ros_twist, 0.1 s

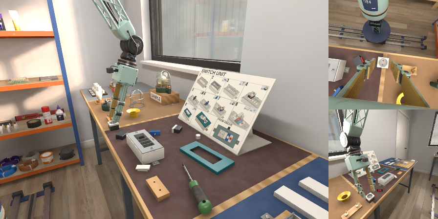R 606 155 73, -34 0 -94, 2 100 0, 62. Base. Camera 412 -710 390, 45 83 -33, 87 -48 -3

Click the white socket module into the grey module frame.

twist: {linear: {x: -0.014, y: 0.002, z: -0.049}, angular: {x: 0.00, y: 0.00, z: 0.00}}
gripper: {position: 0.062}
cmd_vel: {linear: {x: 0.000, y: 0.000}, angular: {z: 0.00}}
